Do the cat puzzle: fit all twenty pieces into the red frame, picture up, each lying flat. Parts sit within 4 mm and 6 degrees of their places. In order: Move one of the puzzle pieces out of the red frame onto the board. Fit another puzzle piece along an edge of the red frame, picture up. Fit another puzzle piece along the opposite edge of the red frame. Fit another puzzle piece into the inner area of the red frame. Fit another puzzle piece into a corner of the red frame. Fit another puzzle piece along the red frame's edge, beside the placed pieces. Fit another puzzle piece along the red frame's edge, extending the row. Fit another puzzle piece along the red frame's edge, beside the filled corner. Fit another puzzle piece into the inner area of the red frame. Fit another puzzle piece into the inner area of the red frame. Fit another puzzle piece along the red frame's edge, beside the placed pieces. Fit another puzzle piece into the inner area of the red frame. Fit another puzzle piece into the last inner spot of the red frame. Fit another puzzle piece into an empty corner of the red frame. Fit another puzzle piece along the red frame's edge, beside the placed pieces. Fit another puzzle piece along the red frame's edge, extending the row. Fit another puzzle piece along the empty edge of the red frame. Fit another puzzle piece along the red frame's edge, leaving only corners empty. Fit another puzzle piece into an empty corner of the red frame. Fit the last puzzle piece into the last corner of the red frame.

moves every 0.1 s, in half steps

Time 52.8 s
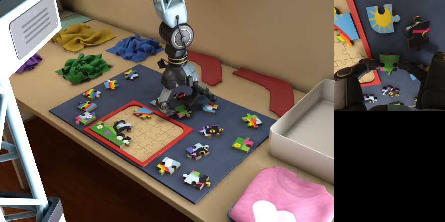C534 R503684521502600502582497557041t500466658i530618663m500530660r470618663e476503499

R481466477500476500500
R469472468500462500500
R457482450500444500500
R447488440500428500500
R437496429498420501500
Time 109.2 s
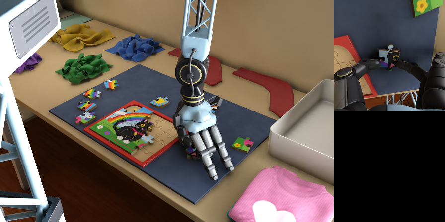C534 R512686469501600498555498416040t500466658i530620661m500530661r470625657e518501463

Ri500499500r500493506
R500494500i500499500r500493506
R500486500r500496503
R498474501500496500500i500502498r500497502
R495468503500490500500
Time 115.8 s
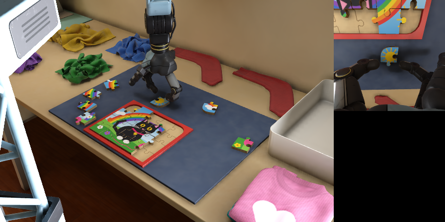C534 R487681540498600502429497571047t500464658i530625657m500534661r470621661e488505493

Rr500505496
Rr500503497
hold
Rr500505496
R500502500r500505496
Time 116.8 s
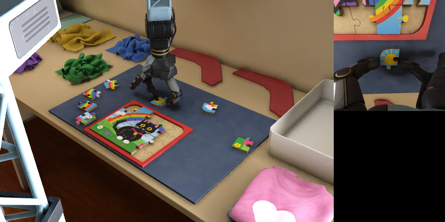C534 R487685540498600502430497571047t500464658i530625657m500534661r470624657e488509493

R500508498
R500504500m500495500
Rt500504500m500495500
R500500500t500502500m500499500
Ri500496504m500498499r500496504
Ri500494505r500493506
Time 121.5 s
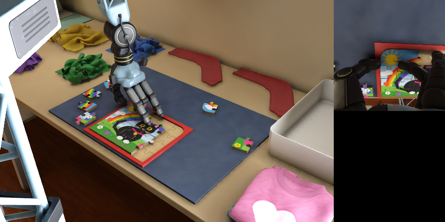C534 R460685528501600499574498433041t500467658i530614666m500531660r470614666e442502512

Rt500498500m500502500
Rt500497500m500502500
Rm500502500
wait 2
R500494500
R500486500
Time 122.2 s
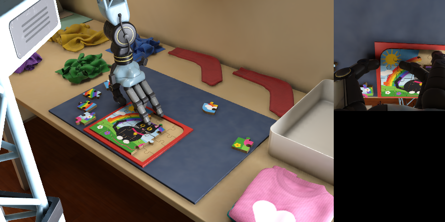C534 R460684528502600499574498433047t500464658i530614666m500534661r470614666e442502512

R496476501502496500500i500501499r500501499
R489472503500490500500i500506495r500506496
R476472505500474500500i500508493r500508493
R461478507500456500500i500509493r500508493
R445484513500436500500i500506495r500506495
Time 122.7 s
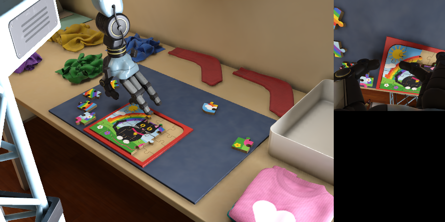C534 R454678529502600500588499452047t500464658i530622659m500534661r470621660e440495511

R433492514498420500500i500504497
R420496517498410500500
R415498518498404500500
R415500518500402500500
R418502517500404500500
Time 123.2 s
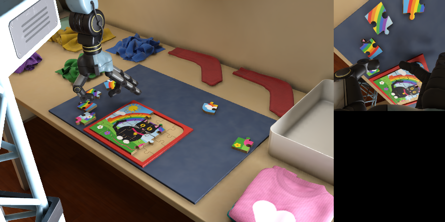C534 R433677534502600501594498534047t500464658i530625657m500534661r470624657e426494513

R424506516500412500500
R431510514500422500500r500500499
R448514512500440500500
R465514508500460500500r500501499
R483510504500478500500
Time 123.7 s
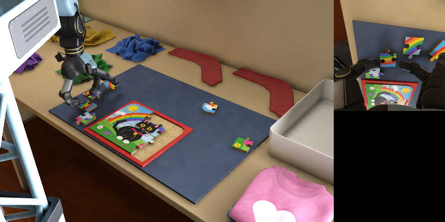C534 R419680537501600502561498579047t500464658i530625657m500534661r470625656e415497513

R494506501
hold
R500500500
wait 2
R500510500
R500520498
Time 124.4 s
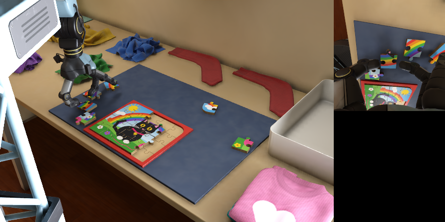C534 R418681537501600502560498580047t500464658i530625657m500534661r470625657e415498514

R499526498
R500522500t500501500m500499500
R500516500t500504500m500495500
R500510500
hold
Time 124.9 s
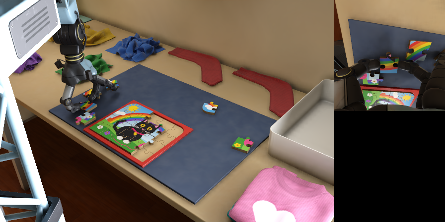C534 R418686537501600502560498580042t500466658i530625657m500531660r470625657e415503514

Rt500504500m500495500
Rt500502499m500497499r500499501
Rt500502499i500497503r500495505
Ri500496504r500493506
R500496500i500495504
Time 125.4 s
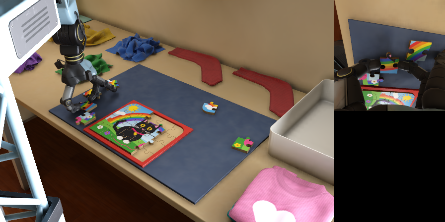C534 R418686537501600502560498580040t500467658i530622660m500530660r470620661e415503514

R502488499i500496503r500496503
R507474498500496500500r500496503
R514464493500490500500
R534466486500476500500i500503497r500496503
R555474476500462500500
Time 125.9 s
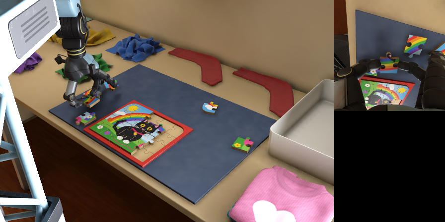C534 R423679535502600502550497587040t500467658i530613666m500530660r470615665e418497513

R582482467500444500500
R601488457498430500500
R615494452498422500500
R621498449500418502500
R624500446500416502500
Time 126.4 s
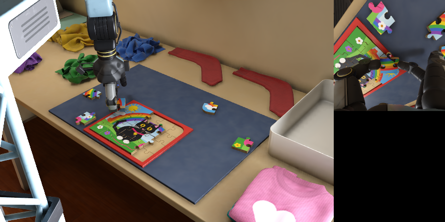C534 R451677523500600503485497599040t500467658i530612667m500530660r470614666e445493509

R624500446500416500500
R612506453498422500500
R597514458498432500500
R576520467500448500500
R555518478500464500500
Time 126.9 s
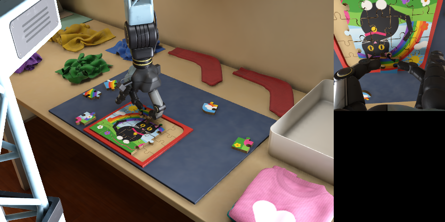C534 R476680513498600502431497572040t500467658i530612667m500530660r470614666e474495499

R528512488500482498500
R512508495500492498500
hold
hold
hold
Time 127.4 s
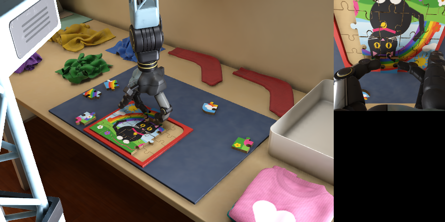C534 R479682512498600502427498568040t500467658i530612667m500530660r470614666e477497498

hold
hold
R500502500
R502506500502498500500
R502510500
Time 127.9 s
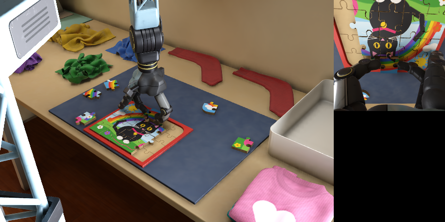C534 R479683512498600503426497567040t500467658i530612667m500530660r470614666e476498498

R502510500
R500510500
R500508500i500505496m500498499
R498508500t500501500i500502499m500499500
R498506500t500499500i500501500m500501500
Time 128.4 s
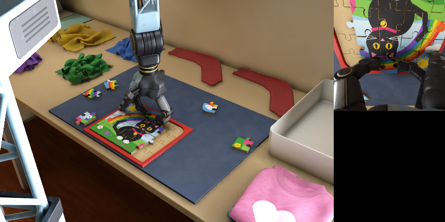C534 R479685512498600503426497567041t500467658i530613667m500531660r470614666e477500499

hold
R500502500t500498500i500498501m500502500
Rt500498500i500499501
Rt500497500m500503500
hold
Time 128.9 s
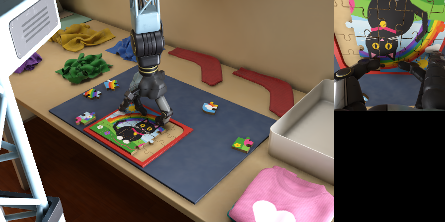C534 R479685512498600503426496567045t500464658i530613667m500533661r470614666e477501498

hold
R500494500
R500486500
R497476505500498500500
R491472512500494500500i500507495r500505496
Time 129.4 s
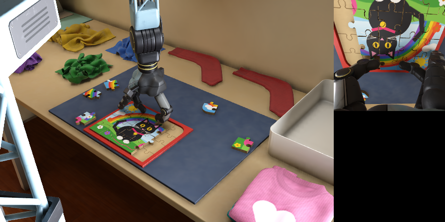C534 R478682512498600503425496567048t500463658i530612668m500534661r470614666e477498498

R483472529498486500500r500508494
R470478546498476500500i500506495r500509493
R454486569500464500500i500505496r500507494e496496501
R442490585500456500500i500505496e500510502
R434496595498452500500t500501500e506524501
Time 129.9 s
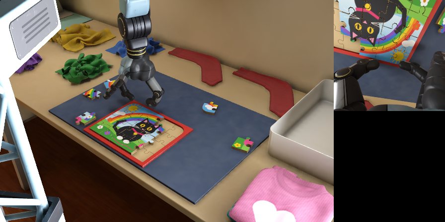C534 R467677528498600501409497542048t500463658i530618663m500534661r470623658e476496498

R430498600500448500500i500505496e505532503
R430502602500448500500i500505495e502546507
R431500605500448500500i500505496e496548509
R430500602500448500500e488556514
R430500602502448500500i500505496e480554516
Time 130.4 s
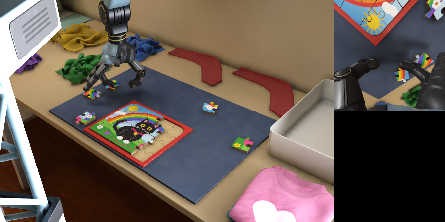C534 R449677555498600499400498496047t500464658i530624658m500534661r470624657e476507500

R436506595502452499500i500502498e473556516
R443512583502458499500e469558517
R456514563502466500500
R469514544502476500500i500502498
R484510523502488500500
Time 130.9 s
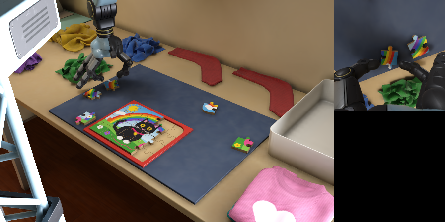C534 R437680572498600499406498465047t500464658i530622659m500534661r470624657e469522504

R494506509
R499502504
hold
hold
hold
R500508500
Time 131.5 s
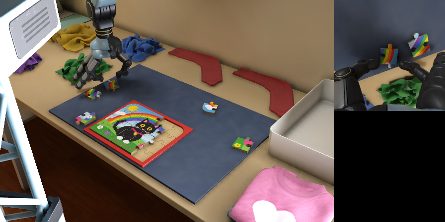C534 R437681573498600500407498465047t500464658i530622659m500534661r470624657e468523504

R500518502
R500524502
R501522502i500502498m500499500
R502516500t500504500m500496500
R500510500
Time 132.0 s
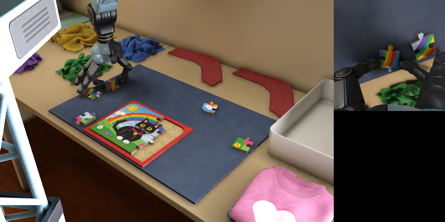C534 R437686573498600499406498465044t500465658i530622660m500532661r470624657e467528504

Rm500495500
Rt500504500m500495500
Rt500502499m500498499
Ri500501499r500496503
Ri500499500r500494505
R500496500i500499501m500497499r500493505
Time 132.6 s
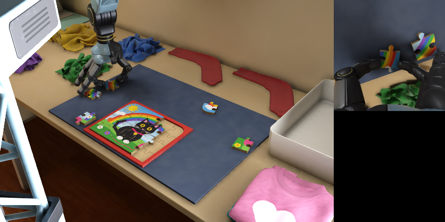C534 R437686573498600499406498465041t500467658i530620661m500531660r470621660e467528505

R500488498r500495504
R505476495500504500500
R509466490500512500500
R518466476500526500500i500499500r500498501
R528472462500542500500
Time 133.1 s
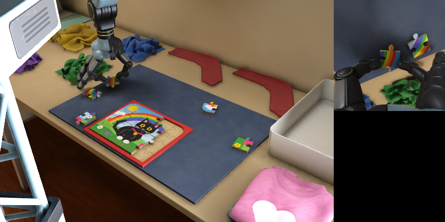C534 R439680571498600500404498473040t500467658i530619662m500531660r470616664e469520504

R543482443500562500500
R554488429500578500500i500497502
R563494421498586500500
R565498417498590500500
R566500415500592500500
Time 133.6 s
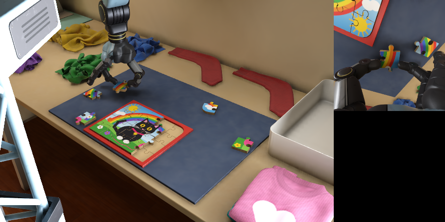C534 R453677553499600501409498541040t500467658i530616664m500531660r470615664e470505503

R566500413500594500500
R567498411498594501500
R568498414498594501500
R568500414498594500500
R566500413498596500500
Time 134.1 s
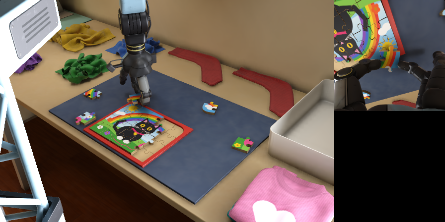C534 R471677531499600502471498596040t500467658i530615664m500531660r470615664e470496501

R565500411498596500500
R568500414498594500500
R563506421500586500500
R556514429500576500500
R540518444498560500500
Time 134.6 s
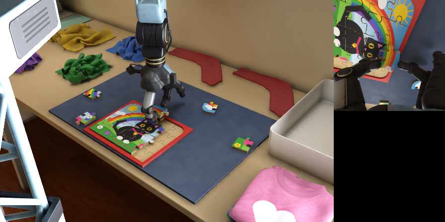C534 R486678511500600502545498589040t500467658i530615664m500531660r470615664e480495495

R530518460498542500500
R516514477500522498500
R507508489500508498500
R500502498500502500500
hold
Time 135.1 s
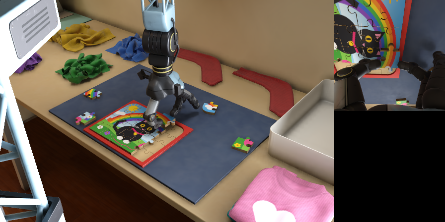C534 R491682504501600501567498574040t500467658i530615664m500531660r470615664e484497494

hold
hold
hold
R500504502500500498500
R500508502503498497500
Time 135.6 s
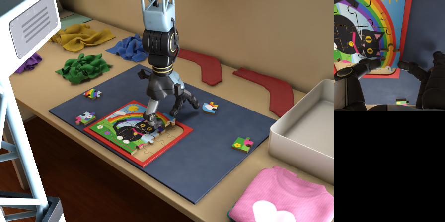C534 R491682504501600501567498574040t500467658i530615664m500531660r470615664e484497494

R498510501
R498510501
R500508500
R500506500m500498499
R500506500t500501500m500499500
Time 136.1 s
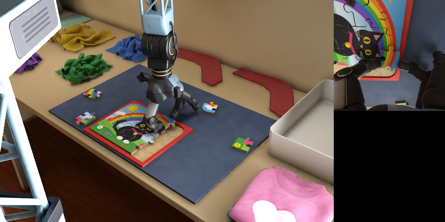C534 R491684504503600502567497574040t500467658i530615664m500531660r470615664e483500495

R500506500t500499500m500501500
hold
Rt500498500m500502500
Rt500498500
Rt500497500m500503500
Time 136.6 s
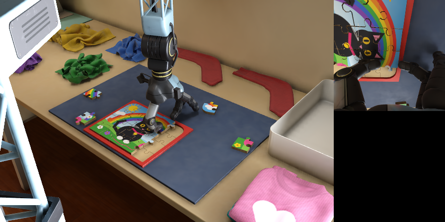C534 R491685504503600502567497574043t500466658i530615664m500532661r470615664e483500495

Ri500504497m500502500r500505497
Ri500507495r500507495
R500498500i500508494r500507495
R500490500r500505496
R501484502i500502498
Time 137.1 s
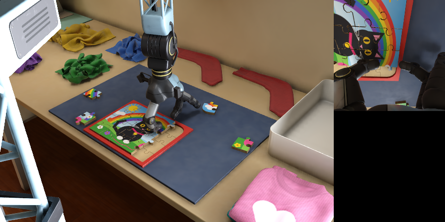C534 R491684504503600502567496574047t500464658i530624658m500534661r470623659e483500495

R511486513i500501499r500502498
R521494526
R530498538502500499500i500501499r500501499
R533500541
R524504528
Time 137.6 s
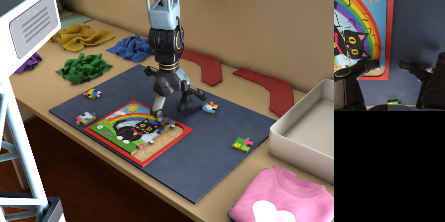C534 R498683512503600503567495574047t500464658i530624657m500534661r470624657e485499494

R513508514
R503510503
R502510500
R500508500
R500506500
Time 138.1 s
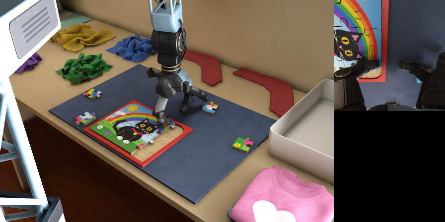C534 R498685513503600503567495574047t500464658i530624657m500534661r470625657e485502494

hold
hold
R500494500
R500488500
hold
hold
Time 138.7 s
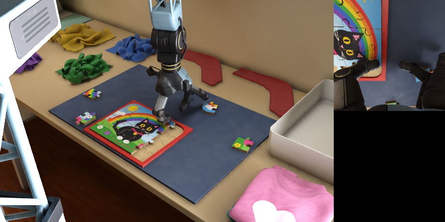C534 R498684513503600504567495574047t500464658i530624657m500534661r470625657e485500494

hold
hold
hold
R500492500
R500486500
R494478501500496500500
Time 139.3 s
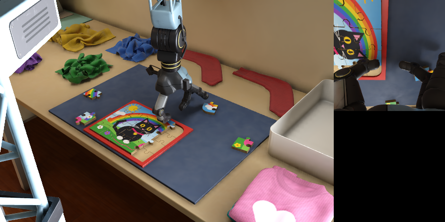C534 R498682513503600504567495574047t500464658i530624657m500534661r470625657e485499493

R484478498500492500500
R465478502500480500500
R444484503500466500500
R415488504498450501500
R393492507498440501500
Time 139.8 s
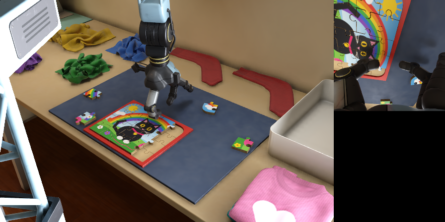C534 R487678513502600504547495588047t500464658i530624657m500534661r470625657e478494497

R379496508498430501500
R373500506498426500500
R371500506498426500500
R371500508498426500500
R371500506496426499500
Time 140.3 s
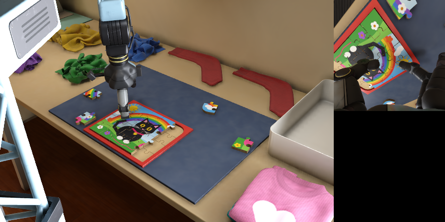C534 R454677515500600503483497598047t500464658i530624657m500534661r470625657e450492508

R373502506498426500500
R381506506498432500500
R396510505498440500500
R421514503498454500500
R446514503498468500500
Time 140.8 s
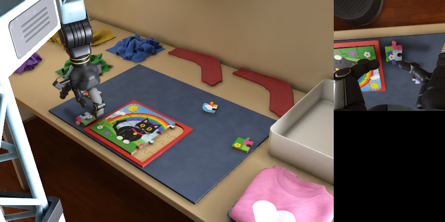C534 R426679516499600501432499573047t500464658i530624657m500534661r470625657e421494513

R471510501500482500500
R489504502
hold
hold
R500500500
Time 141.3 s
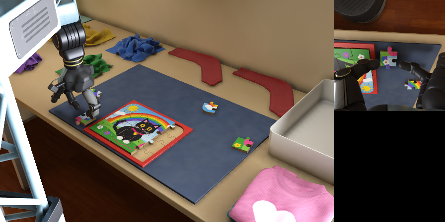C534 R422680517499600501426499567047t500464658i530624657m500534661r470625657e416495513

hold
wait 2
R500510498e498510501
R500520498e497520503
R500524498e499526504
R502522500t500501500m500499500e499522504
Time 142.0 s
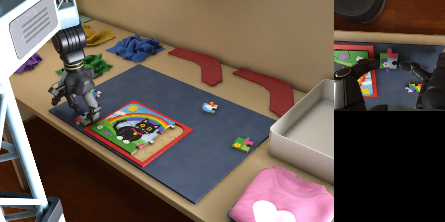C534 R422684516499600501426499568047t500464658i530624657m500534661r470625657e416499514

R500516500t500504500m500496500e495518503
R500510500e498512501
Rm500496500e494506501
Rt500504500m500495500
Rt500502499m500498499r500499501
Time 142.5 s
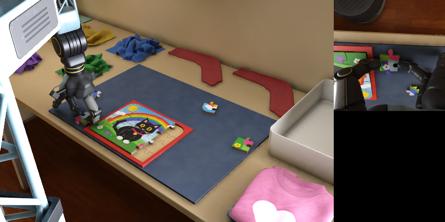C534 R422686516499600501426499568040t500467658i530624657m500531661r470625657e415501514

Rt500502499i500495504m500497498r500495504
Ri500494505r500494505
R500496500i500493506m500497499r500493505
R500486500i500493505r500495504
R505474497r500495504
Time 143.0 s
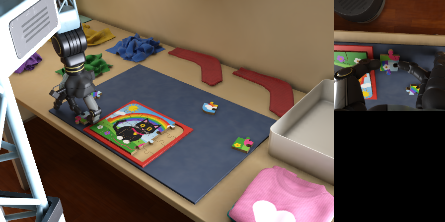C534 R422685517499600501426499568040t500467658i530617663m500531660r470617663e415500514

R513466491
R528468480i500498501r500497503
R544474472
R566484456e538486497
R583488448e552494496
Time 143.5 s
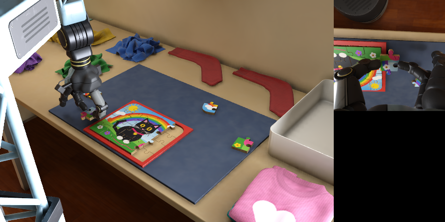C534 R431678511499600501426499568040t500467658i530613666m500531660r470614666e420494513

R595494439r500501499e556504497
R598498435e563506497
R599500433498500500500e565514495
R600500434r500499500e565516493
R600500434e570518490
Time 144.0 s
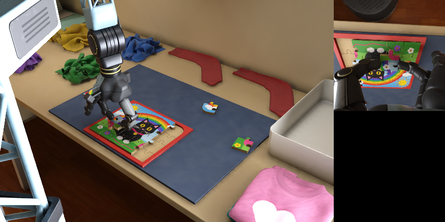C534 R456677494499600501426499567040t500467658i530613666m500531660r470614665e437495512

R598502435e573516489
R593506440e569522488
R581512446e565526487
R561516459e550528490
R544518472e532526493
